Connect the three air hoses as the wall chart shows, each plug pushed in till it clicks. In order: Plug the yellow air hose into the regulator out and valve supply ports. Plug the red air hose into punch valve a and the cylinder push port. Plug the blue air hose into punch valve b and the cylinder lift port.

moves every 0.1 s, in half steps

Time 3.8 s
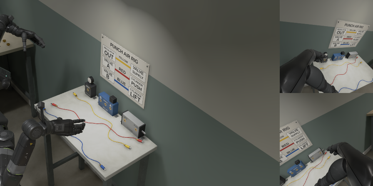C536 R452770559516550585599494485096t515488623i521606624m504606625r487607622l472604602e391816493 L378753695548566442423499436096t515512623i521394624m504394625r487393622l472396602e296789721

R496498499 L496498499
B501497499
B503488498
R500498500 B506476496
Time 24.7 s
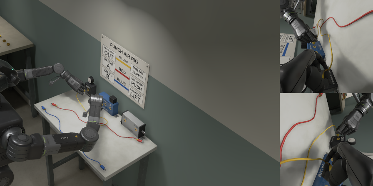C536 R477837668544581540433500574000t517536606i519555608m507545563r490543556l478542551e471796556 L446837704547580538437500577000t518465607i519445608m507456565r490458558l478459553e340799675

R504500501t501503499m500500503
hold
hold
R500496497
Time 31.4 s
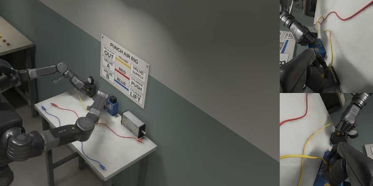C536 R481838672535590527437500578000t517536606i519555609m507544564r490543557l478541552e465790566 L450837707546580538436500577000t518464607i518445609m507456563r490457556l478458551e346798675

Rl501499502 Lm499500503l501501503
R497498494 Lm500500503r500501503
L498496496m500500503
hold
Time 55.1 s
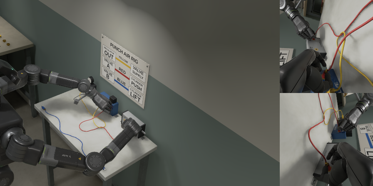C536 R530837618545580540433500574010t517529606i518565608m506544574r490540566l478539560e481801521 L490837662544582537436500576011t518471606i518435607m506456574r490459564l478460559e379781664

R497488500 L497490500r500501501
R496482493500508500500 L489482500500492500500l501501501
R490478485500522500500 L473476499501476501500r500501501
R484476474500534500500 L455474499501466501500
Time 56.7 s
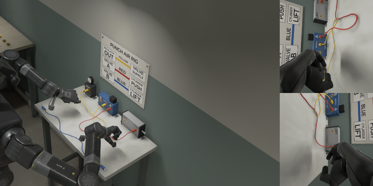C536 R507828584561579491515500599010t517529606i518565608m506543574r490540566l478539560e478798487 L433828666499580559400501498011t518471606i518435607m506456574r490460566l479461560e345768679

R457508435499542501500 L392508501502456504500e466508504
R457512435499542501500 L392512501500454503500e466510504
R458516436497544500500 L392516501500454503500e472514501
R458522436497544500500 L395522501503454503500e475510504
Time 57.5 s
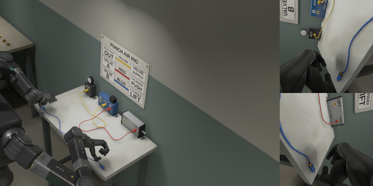C536 R492835561547579460566499575010t517529606i518565608m506543574r490540566l478539560e475805487 L396835667466580550418501443011t518471606i518435607m506456574r490460566l479461560e336773680

R491516489499526501500 L476516499501472501500
hold
L497500500500496503500
hold
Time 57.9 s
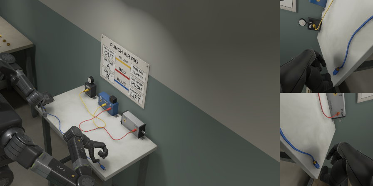C536 R490837559541579454574500567010t517529606i518565608m506543574r490540566l478539560e475807490 L393837667459579546426501433011t518471606i518435607m506456574r490460566l479461560e338775680

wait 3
R500498500 L500500500
hold
L500500500
hold
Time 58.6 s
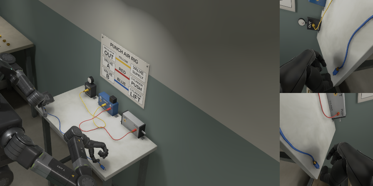C536 R491837559541579454574500567010t517529606i518565608m506543574r490540566l478539560e475807490 L393838667459579546426500433011t518471606i518435607m506456574r490460566l479461560e338775680

hold
R500514497 L501512499
R498532496 L501528499
R498546496 L500542497500502500500
R497548497 L500544497
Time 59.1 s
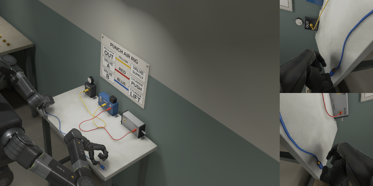C536 R491842559541579454574500567010t517529606i518565608m506543574r490540566l478539560e474809489 L393842667459579546426500433011t518471606i518435607m506456574r490460566l479461560e339778679

R499540499 L500538497
R499528499 L500526500
R499514499 L500512500
R497504500500498500500 L499504499
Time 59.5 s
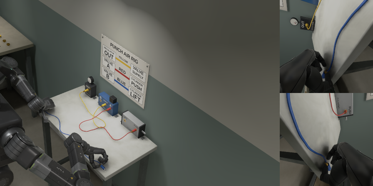C536 R491848559541579454574500567009t517529606i518565608m506543574r490540566l478539560e473811488 L393848667459579546425500433011t517471606i518435607m506456574r490460566l479461560e340781679

hold
Rt501499500
hold
Rt501505500i501495500 Lt500495500i500504500
R494502500t500505500 L497500500
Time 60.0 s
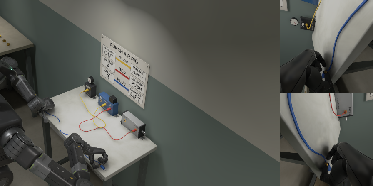C536 R491848559542579455574499568007t517531606i518564607m506543574r490540566l478539560e473811488 L393848667459579546425501433008t517469606i518436607m506456574r490460566l479461560e340781679

R494500500 Li501504500
Ri500496500 Li501504500
Ri500496501 Li500504501
Rt500501501i500496501 Lt500499500i500504501
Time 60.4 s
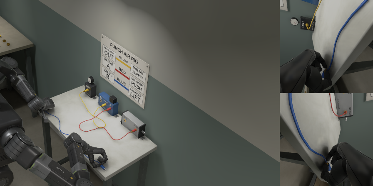C536 R490848559542579455574500568002t517534606i518559608m506543574r490540566l478539560e473811489 L393848667459579546425501433003t517466606i518441607m506456574r490460566l479461560e340781679

Rt500502500i500496500 Lt500498500i500504501
Rt500503500i500495500 Lt501497500i501505500
R499500499t500503500 L496500499
Rt500501500i500495500 Lt500497500i500500501
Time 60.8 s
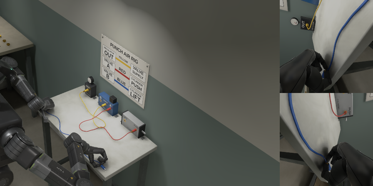C536 R490848559542579455574500568000t517536607i518556608m506543574r490540566l478539560e473811489 L393848667460579546425501433000t518464607i519444608m506456574r490460566l479461560e340781679

R499494499t500501499i500498499r500500499 L496494499t500500499i500502499
R497484497t501504497i501496497m500500498r500500497l501500498 L499484499t500497498i500504498m500500498r500499498l500499498
R497468500500492500500t501507496i501494496m501500497 L500466500500508500500t501496497i501506497m500500497r500500497l501500497e489474503
R499450504500476500500t501505498i501495498r500500497l501500497 L504450498500524500500t501497498i501504498m500500497r500500497l501500497e470460505
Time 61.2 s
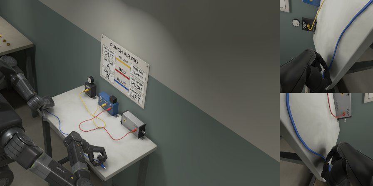C536 R490844560543579456571500570000t517536606i519556608m506543571r490540564l479539558e473810488 L393844667461579547423500436000t518465606i519445608m507456572r490460564l479461558e339780679

R500440514500464500500t501503499i501497499m500500497r500500497 L514438500500538500500t500498499i500503499m500500497r500500497l501500497e458452504
R501434528500458500500m500500497r500500497l500500498 L530434500500544500500t500497499m500500497r500500497e460454501
R503442547500458500500t500504498i500496498m500500497r500500497l500500498 L547440503500544500500m500500497r500499498
R505452562500458500500t500505498i500496498m500500497l500500498e515474511 L562452504499544499500i501503498m500500497r500499498l500499499
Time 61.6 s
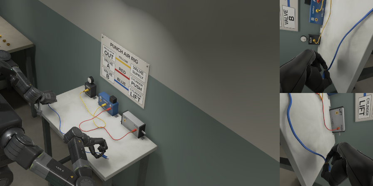C536 R491833566553579469550501587000t517536607i519556608m507543568r490540560l479539555e475803485 L401833668476579556408500460000t518465606i519445608m507456568r490460561l479461555e333771680

R505466571501458501500i501495497m500500497r500501498l500501498e512480519 L572466505499542499500t500496498i501504498l500499499
R507476575501458501500t501506497i501494497m500500497r500501498l501501498 L577474506499544499500t500495498i501505498m500499498r500499498l500499498
R508482576501458501500t501507497m500501498r500501498l500501498 L577482503500544500500i501505497m500499498r500499498
R508486579500456500500t501507496i501493496m500501498r500501498l500501498 L578484504499544499500t501494497i501506497m500499497r500499498l500499498
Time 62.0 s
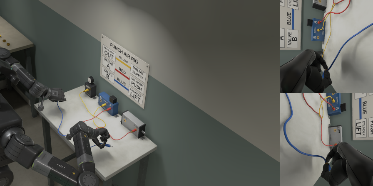C536 R494829582559579485524501597000t517536607i519556608m507544564r490541558l479541553e478801490 L416828668492579561401499488000t517465607i519445608m507455565r490458559l479459553e333767680

R507488578500458500500 L579490506499544499500t501493496r500499498
R507492578501458501500m500501499r499501499l500501499 L581492507499544499500l500499498
R510494578501458501500 L581494507499544499500m500500499r499499498e520488499
R510498578501456501500 L578496507499544499500i501507496e527488498
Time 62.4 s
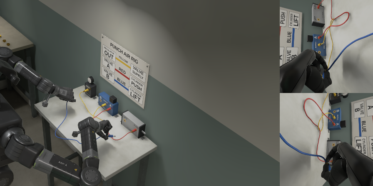C536 R497827598561579502496501600000t517536607i519556608m507545563r490542557l478542551e480800496 L433827669510580560401499517000t518465606i519445608m507455563r490457556l478458551e336765679

R511500576501456501500 L577500509499544499500e530488498
R512502577501456501500r500501499 L578504510499544499500e537486496
R515502577501458501500 L580504512499544499500e548482493
R515504577501458501500 L578506513499546499500
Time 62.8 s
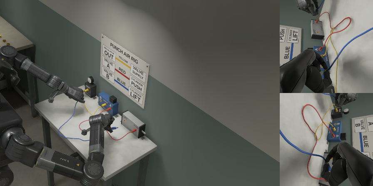C536 R500828614557580519467501595000t517536607i519556608m507545563r490543556l478542551e482799505 L449828670527580554411499545000t518465606i519445608m507455563r489457556l478458551e343762678

R515506569501462501500 L568508512499542499500
R514506552501468499500 L554504512499532499500
R511506541501474499500 L541506511500526500500e543478486
R510506534500476500500 L536504512500524500500t500494497i501506497e534508493
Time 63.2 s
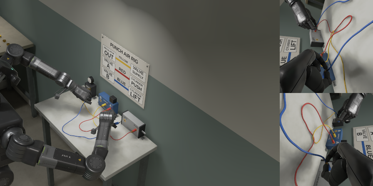C536 R503830624552580530449501586000t517536607i519556608m507545563r490543556l478542551e482798513 L460829672537580546423499563000t518465606i519445608m507455563r489457556l478458551e353756675

R512506531500474500500t501505497i501495497 L533508514501526499500t500496498i501504498e517552505
R514510529500470500500t501503498i501497498r500500501 L530510515499530499500i501503498m500500502r500500501l500500501e506588511
R515512528501472501500t501504498i501496498m500499502l501499501 L525516515499530499500i501504498m500501502r500500502
R515520522r500499502 L517520514499520499500t501495498r500500501
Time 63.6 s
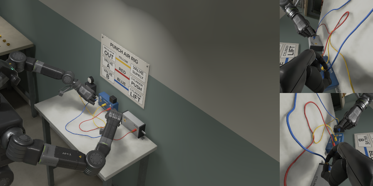C536 R506832630545580539434500575000t518535606i519555608m507544564r490543557l479541552e482799520 L466832675545581538435500576000t518465606i519445608m507456564r490457557l478458552e356769676

R513526515501492499500m500499502l500499502 L515526514t501494497i501505497
R512526511m500500502r500499502 L513524509m500499499r500500499
R512516508l500500501 L512518508t500496498i500503498
R509508508500502500500 L507508507m500500501r500500501l501501501
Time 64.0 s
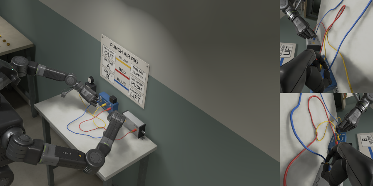C536 R509837633544580540433500574000t518535607i519555608m507544566r490541559l478541553e481801524 L469837677546581537437500577000t518465606i519445608m507455564r490458557l478458552e358776675

R506502505 L504504507
R502498504 Lm500501502r500501502
Ll501500501
hold
hold
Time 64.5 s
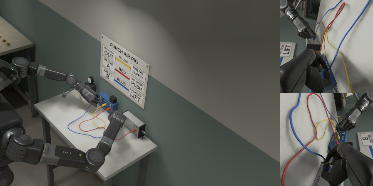C536 R509837634545580540433500574000t518535607i519555608m507544566r490541559l478541553e481801526 L470837678546580537436500577000t518465606i519445608m507456566r490458559l479459553e359777675

hold
hold
L499496499
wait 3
R499498499501498499500 L497498497504502496500
R500496500503496497500 L496498499507502493500
R501496501 L497500500
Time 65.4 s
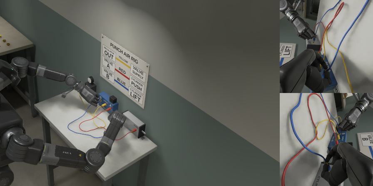C536 R509837634545580541432500574000t518535607i519555608m507544566r490541559l478541553e480801526 L470837678548578539437500578000t517465606i519445608m507456566r490458559l479459553e358777675

R503496503 L500498503
R503498503 L503498503
R504496504 L504498504
R503496506 L504498504
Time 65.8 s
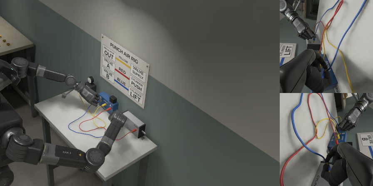C536 R510837634545579541432500573000t518535607i519555608m507544566r490541559l478541553e480801527 L471837678549578539437500578000t517465606i519445608m507456566r490458559l479459553e359778675

R503496506 L504496504
hold
L501496501
hold
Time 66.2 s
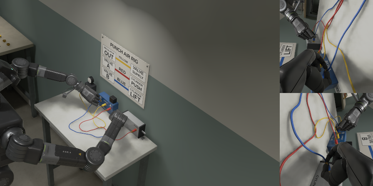C536 R511837635545579541432500573000t518535607i519555608m507544566r490541559l478541553e480801528 L471837679549578539437500578000t518465606i519445608m507456566r490458559l479459553e359779675

Li501504498m500500501
hold
R501498501t500505498m500500499r500501499 L502498504t500495498i501505498m500499499r500499499l500500499
R503498503i501495498m500500498r500501498l500501499 L506496508m500499498r500499498
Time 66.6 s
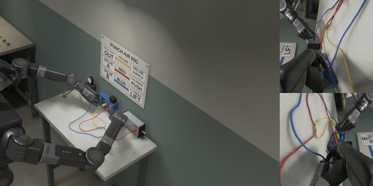C536 R511837635545579541432500573000t518535607i519555608m507544566r490541559l478541553e480801528 L471837679549578539437500578000t518465606i519445608m507456567r490458559l479459553e360779675

R504498504t500506497l500501498 L509496514t500494497i501506497m500500497l500499498
R507498504i501495497m500501498r500501498 L509498517m500500498r500499498
R507498504i500495497m500501498 L511498521t499494498
R506498505 L512498519
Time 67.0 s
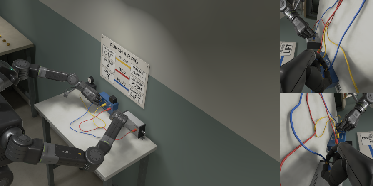C536 R512837635545579541432500573000t519536606i519555608m507545564r490543557l478542552e480801529 L473837681549578539438500578000t519465606i519445608m507455563r490457557l478458551e361781674

R507498507r500500499 L514496524
L516496526
R510500507 L515498528
R509500505 L511496527
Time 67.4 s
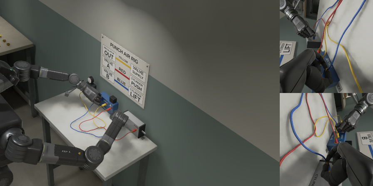C536 R512837636545579542432500573000t518536606i519556608m507545563r490543556l478542551e480801530 L474837682549578538438500579000t520464606i519444607m507455563r490457557l478458551e363782673

R514500508 L508496521
R519500512 L505496513
R525500515 L502496507e497488503
R527498515 L500496503501498499500
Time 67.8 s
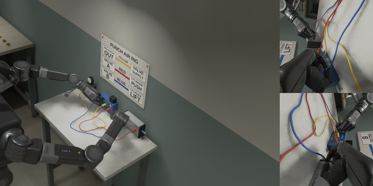C536 R513837637544580541431500573000t519536606i519556606m507545563r490543556l478542551e479801532 L474837682549578539438500578000t520464606i519444608m507455563r490457557l478458551e363782673

R530496515 L500498503
R526494510 L500498503
R527494509
hold
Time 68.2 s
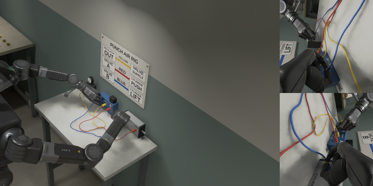C536 R514838637544580542431500572000t520536605i519556606m507545563r490543556l478542551e479801533 L473837682549577540437500578000t519464607i519444608m507455563r490457557l478458551e362781674

R521494506e502488504 L501498501
R511494502 L500498500
R504494498 L500500497
R497494494 L498500496
